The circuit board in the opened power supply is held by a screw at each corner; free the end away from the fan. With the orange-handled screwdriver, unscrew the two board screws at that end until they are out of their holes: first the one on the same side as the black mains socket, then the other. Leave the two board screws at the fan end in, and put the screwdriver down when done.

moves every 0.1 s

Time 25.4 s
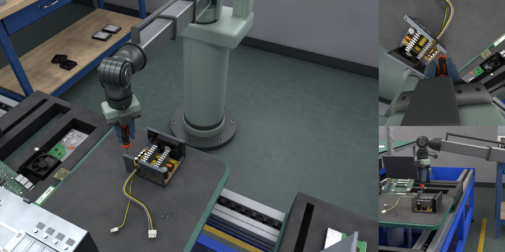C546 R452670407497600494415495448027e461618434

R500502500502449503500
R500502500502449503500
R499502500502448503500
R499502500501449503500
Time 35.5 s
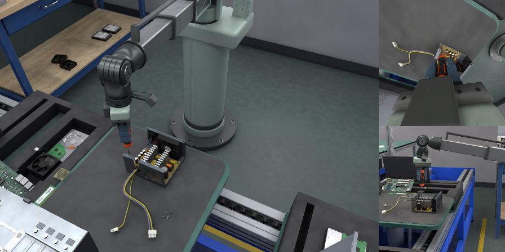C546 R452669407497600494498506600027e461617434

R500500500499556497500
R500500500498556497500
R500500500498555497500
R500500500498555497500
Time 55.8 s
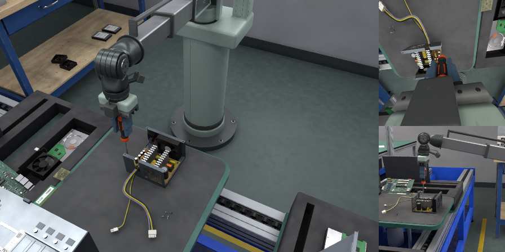C546 R451666409497600494409500541027e459614436

hold
hold
R494500500500496496500
R487500499500492491500
R480502499500487485500
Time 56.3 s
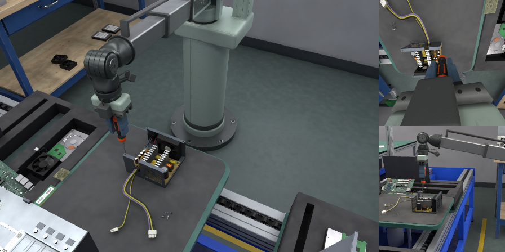C546 R447666409507600495406509533027e453614436

R473504499499483481500
R470507498497481478500
R469510497495480476500
R469514496493480475500
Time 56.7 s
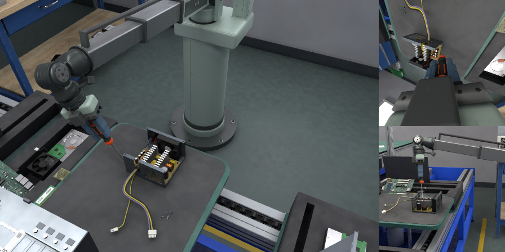C546 R434670408542591496409542504027e425620433

R473515495491481476500
R475517495490483478500
R478516495490485480500
R484513496492489484500
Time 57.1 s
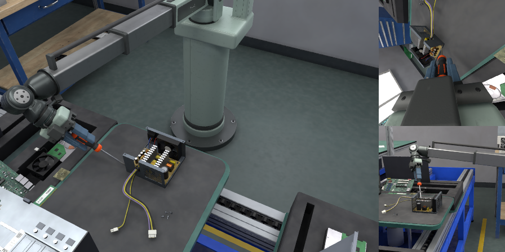C546 R424677406569572498429567476027e399636429

R491509498495494490500
R495505500498497495500
R499502499499499498500
R500501499
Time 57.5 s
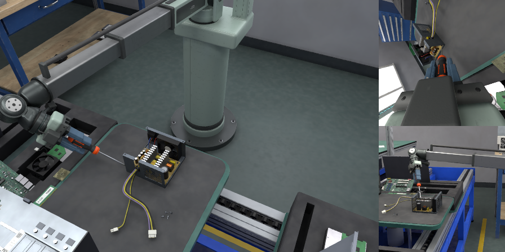C546 R422679405574567498436571470027e392642428

hold
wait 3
R502501500
R504502500
R504503500
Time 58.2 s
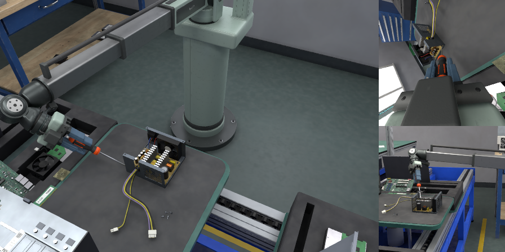C546 R423679405574567498436571470027e393642428

R504503500
R503502500
R503502500
hold
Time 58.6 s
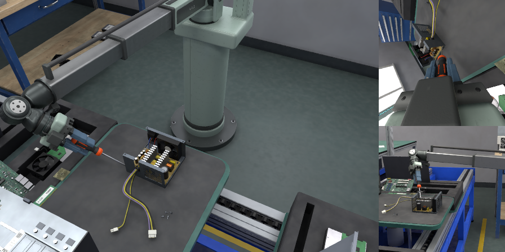C546 R424680405574567498436571471027e394643428

R501501500
R501501500
hold
hold
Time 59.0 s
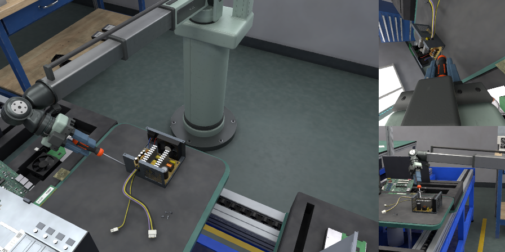C546 R425681405574567498436571470027e395644428

hold
hold
R499499500
R498498500
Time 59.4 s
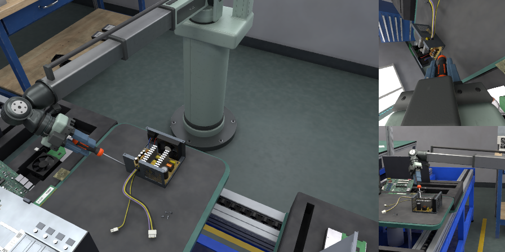C546 R425681405574567498436571471027e395644428

R497497500
R496497500
R496496500
R497497500
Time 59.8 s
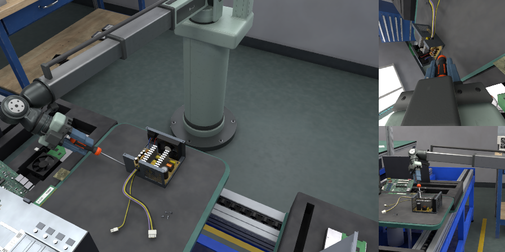C546 R423679405574567498436571470027e393642428

R498497500
hold
hold
hold
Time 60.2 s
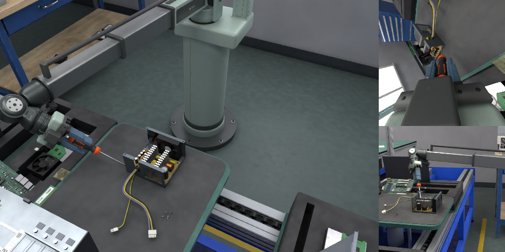C546 R423679405574567498436571471027e393642428

R504495501501501505500
R508490502503503511500
R512485504505507517500
R515483505507512520500
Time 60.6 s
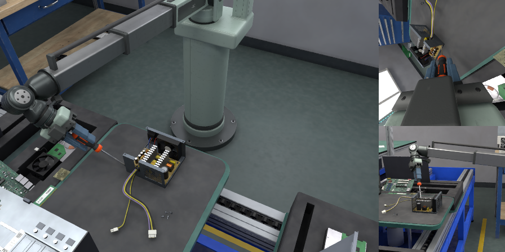C546 R426675406563577498424561477027e402633429

R517484506509516522500
R517487507510519521500
R517490506509522520500
R516494505507524519500
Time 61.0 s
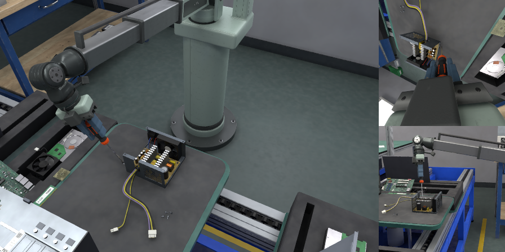C546 R433669409534594496407535509027e424619434

R518497504506525518500
R519499503505526516500
R518501502503525514500
R516502501501522512500
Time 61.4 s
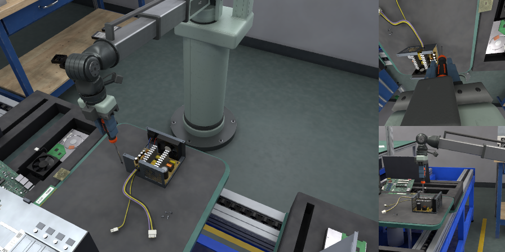C546 R441669410509600495412510546027e444616436

R513502501500516510500
R508502500500510506500
R503504500500505502500
R501506500
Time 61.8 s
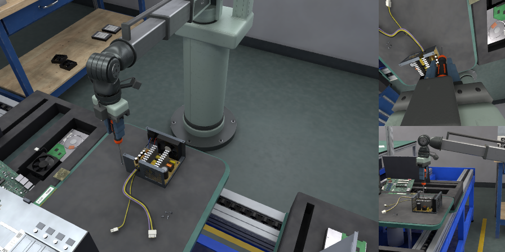C546 R445670410497600495421501561027e454617437

R500505500500501500500
R500503500
R500502501
R501501502
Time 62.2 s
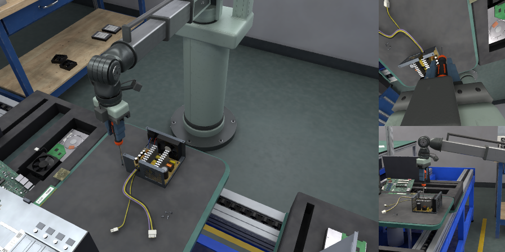C546 R445671410497600494421501562027e454619437

R502501504
R503501506
R503501507
R503498506
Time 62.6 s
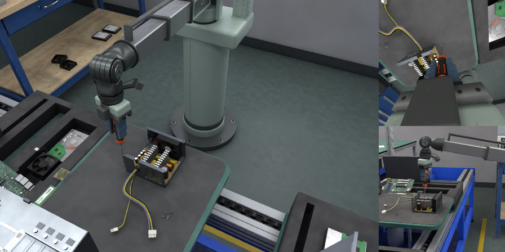C546 R446672413497600495421501562027e455619439

R503489503500503500500
R502478501500508500500
R503465498500519499500
R507457495499529498500
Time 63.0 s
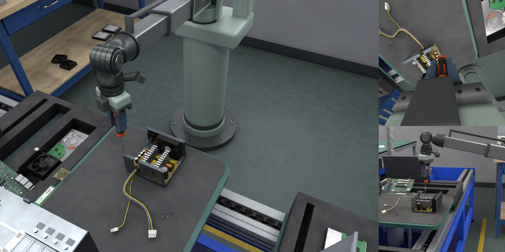C546 R447663413497600495431502572027e456611440

R522465488499536498500
R537481481499537498500
R547492475499536498500
R550497474499536498500
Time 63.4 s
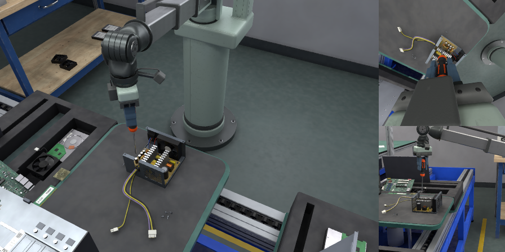C546 R461652406497600495479504598027e469601432

R549500475499534498500
R548503475499535498500
R536516480499536498500
R522529487499535498500
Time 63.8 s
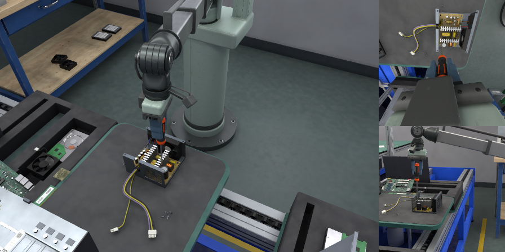C546 R481655395497600496531505595027e486604422

R510529493498528498500
R503522497499518499500
R500512500499509499500
R500505500500504500500
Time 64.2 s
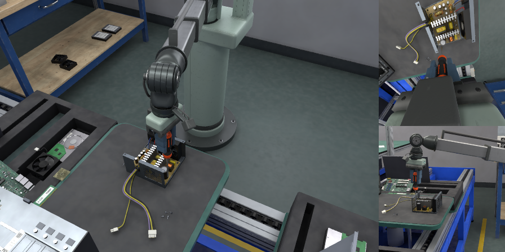C546 R483665393497600495558506581027e488613421

hold
hold
hold
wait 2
R497501498
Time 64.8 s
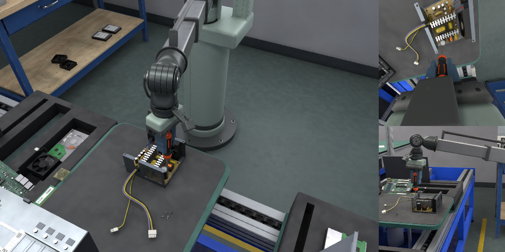C546 R483666393497600495559505581027e488613421

R495503496
R495504496
R496503497
hold
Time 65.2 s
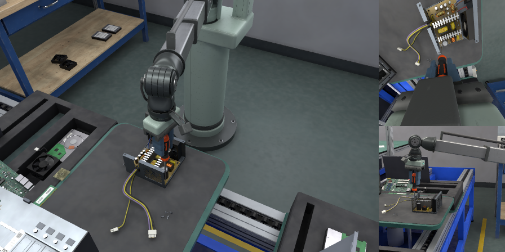C546 R481667392497600495559505581027e487614419

hold
hold
R499500500
R499502500
R499503501
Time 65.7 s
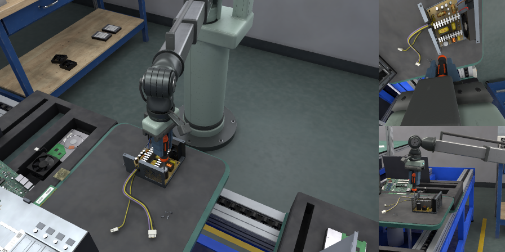C546 R481667392497600495559505581027e486615419

R499503501
R499503501
R499504500
R499503500
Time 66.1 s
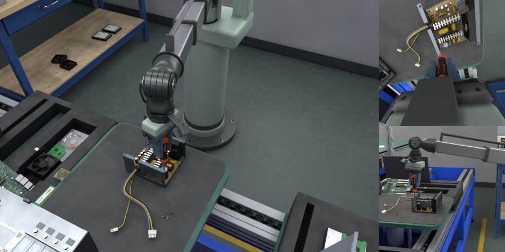C546 R481669392497600495559505581027e486616419

R499502501
R500502501
R500502500
R500502500
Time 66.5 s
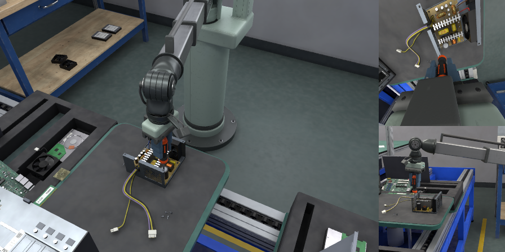C546 R480670392497600495559505581027e486617419

R499502501
R499502501
R500500500
hold
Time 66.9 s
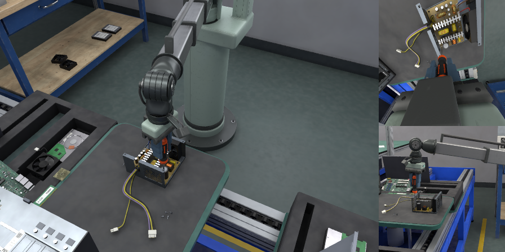C546 R480670392497600495559506581027e485617420

hold
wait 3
R500502500
R500503500500497500500
R500504500501477501500
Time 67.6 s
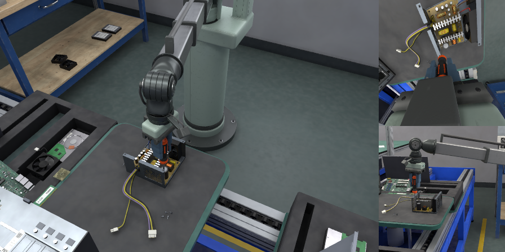C546 R480670392497600495557506582027e486618420

R500504499501456502500
R500504499502446503500
R500504499502444503500
R500504500502445503500
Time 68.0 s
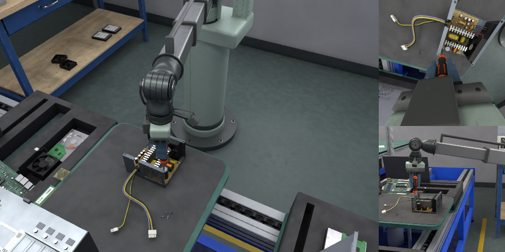C546 R480670392497600495488505599027e486618420

R500504500502445503500
R500504500502444503500
R500504500503445503500
R501504500503444503500
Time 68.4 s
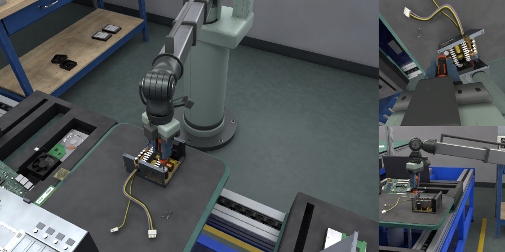C546 R480670392497600494419501559027e486618420

R501504500503444503500
R500504501502445503500
R500504501502445503500
R500504501503445503500
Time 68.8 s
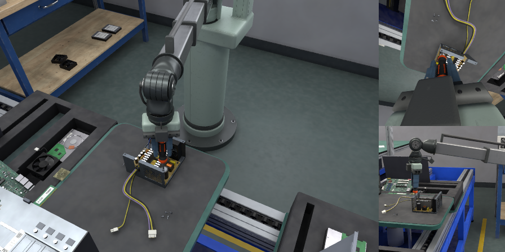C546 R481670392498600494402496480027e486618420

R500504501503445504500
R500504501503445504500
R500504501503445504500
R499504501503445504500
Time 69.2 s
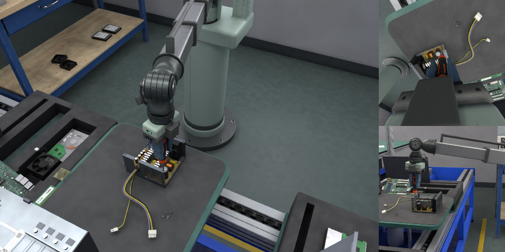C546 R481670392498600494449494414027e486617420

R499504501502446503500
R499504501502445503500
R499504501502445504500
R499504501502443504500
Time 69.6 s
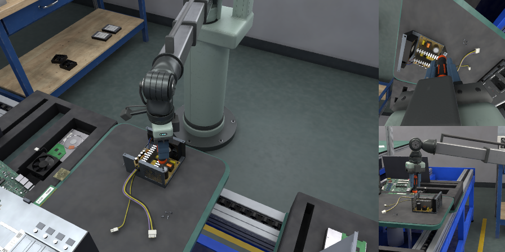C546 R481670392498600494528495404027e486617420

R499504501502444504500
R499504500502446504500
R499504500502448504500
R499504500501467502500
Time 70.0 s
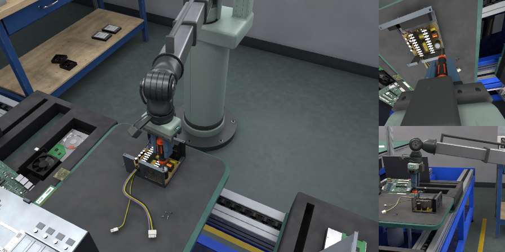C546 R481670393498600495589500455027e486617420

R499504500501489501500
hold
hold
R499501500
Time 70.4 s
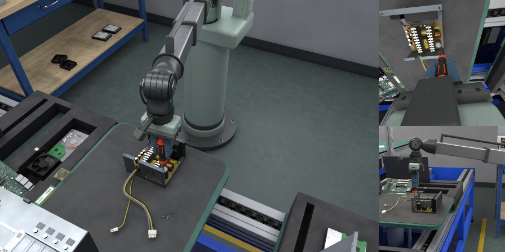C546 R481670393498600495593500464027e486617420

R499498500500503500500
R500497500499523499500
R501498500499544498500
R501500500499552498500
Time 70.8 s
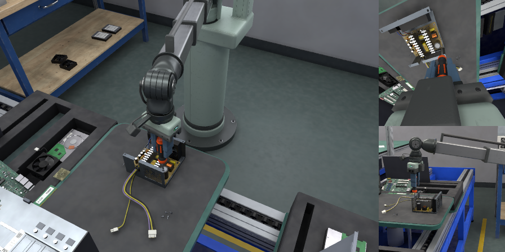C546 R481670393497600495576499435027e486617420

R500500499498554498500
R500500499498556497500
R500499500498554497500
R500499500499555497500
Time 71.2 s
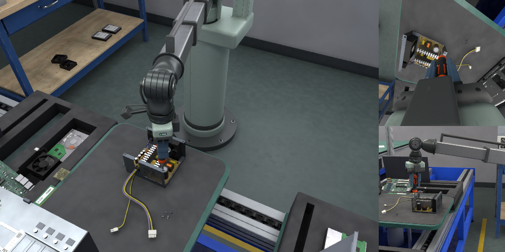C546 R481670392497600495505495400027e486617420

R501500500499555497500
R500500499498556497500
R500500499498555497500
R499500500498554497500
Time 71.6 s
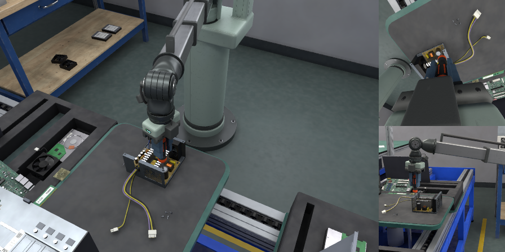C546 R481670392497600495430494429027e486617419

R500500500499556497500
R500499500499556497500
R499499499498554497500
R499500500498555497500
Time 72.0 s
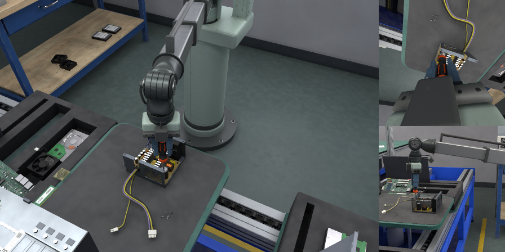C546 R481670392497600495400497505027e486617419

R500500500498554497500
R500500500499554497500
R499499500499556497500
R499500500498556497500
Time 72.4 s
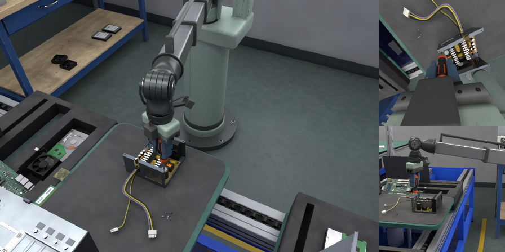C546 R481670392497600495435502576027e486617419

R500500501498555497500
R500500501498554497500
R499499501499555497500
R500499500499556497500
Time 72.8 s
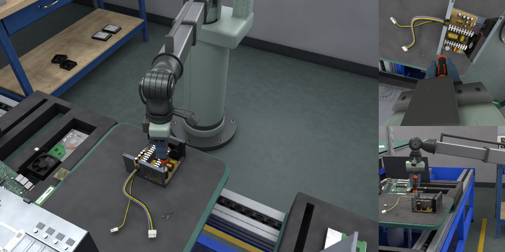C546 R480670392498600495513505599027e485617420

R500500500498555497500
R500500501498555498500
R500500501499550498500
R501502500499531498500
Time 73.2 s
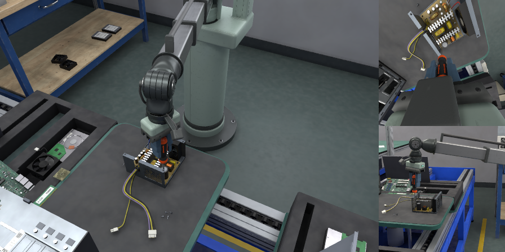C546 R480670393497600495580505559027e486617420

R500504500500508499500
R500503500501479501500
R500502500501457503500
R500502500501446503500
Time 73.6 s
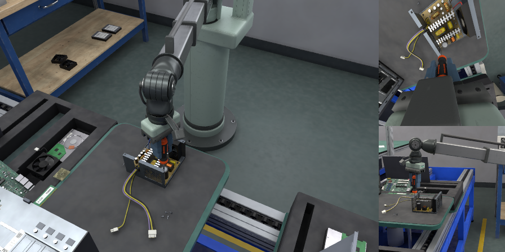C546 R481670392497600495565506576027e486617420

R499502499502444503500
R500502499502443503500
R500502499502444503500
R500502499502445503500
